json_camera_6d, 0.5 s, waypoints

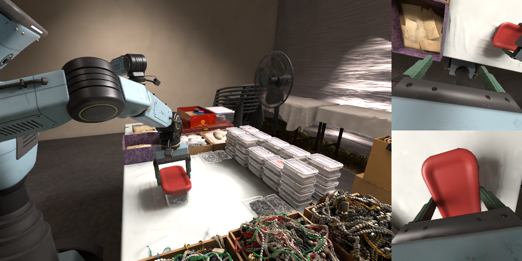R -78 172 702, 6 96 29, -95 14 -27, 97. L -237 -66 831, 0 95 31, 32 29 -90, 110. Camera 449, -1 -95 -31
{"right": {"position": [-0.078, 0.172, 0.702], "rotation": [0.297, 0.258, -0.920, -0.953, 0.142, -0.268], "gripper": 0.097}, "left": {"position": [-0.237, -0.066, 0.831], "rotation": [0.948, -0.103, 0.302, 0.319, 0.291, -0.902], "gripper": 0.110}}

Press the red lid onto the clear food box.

{"right": {"position": [-0.077, 0.176, 0.702], "rotation": [0.297, 0.281, -0.913, -0.955, 0.098, -0.281], "gripper": 0.087}, "left": {"position": [-0.237, -0.066, 0.831], "rotation": [0.948, -0.102, 0.303, 0.319, 0.291, -0.902], "gripper": 0.110}}
